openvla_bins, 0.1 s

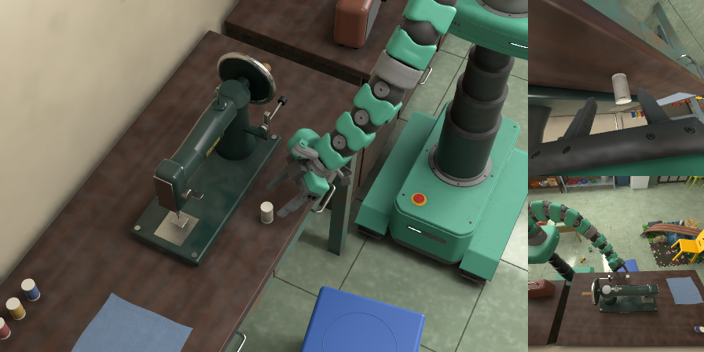R 31 51 1813, -67 59 45, 31 77 -55, 64. Camera 1555, -1 -58 -81

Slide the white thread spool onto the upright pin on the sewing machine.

122 134 130 129 126 127 149
